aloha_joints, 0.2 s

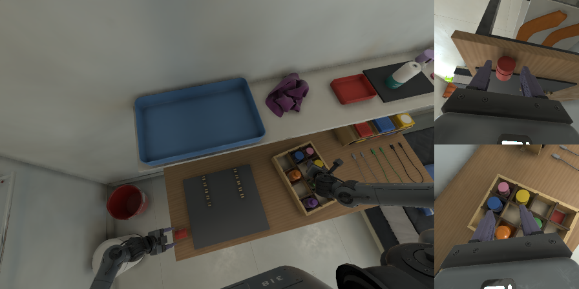R joints 22 77 -97 104 21 -55 -60, 280 -530 199, 44 -48 -76, -73 -68 0, 51. L joints -18 33 -22 78 -49 -18 -28, 181 225 51, -3 -50 -87, 100 -5 0, 59. Torso joints 709. Base. Head -17 69. Camera 213 -16 1036, 35 -11 -93, -29 -96 0
[-0.313, 0.577, -0.383, 1.366, -0.853, -0.311, -0.491, 0.63, 0.382, 1.338, -1.687, 1.821, 0.375, -0.964, -1.053, 0.55, 0.709, 0.000, 0.000, 0.000, -0.297, 1.200]

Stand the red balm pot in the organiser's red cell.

[-0.246, 0.538, -0.411, 1.206, -0.873, -0.200, -0.564, 0.63, 0.382, 1.338, -1.687, 1.821, 0.374, -0.963, -1.053, 0.55, 0.709, 0.000, 0.000, 0.000, -0.295, 1.200]
